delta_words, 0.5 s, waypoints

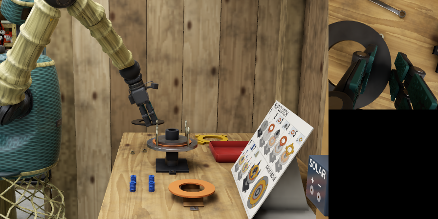R -53 379 1741, 37 92 11, 5 10 -99, 31. Base. Camera 512, 0 19 98, 100 -1 0

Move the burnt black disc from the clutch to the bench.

R left 19 down 92 away 53 tipaway 0 close 31 B500500500
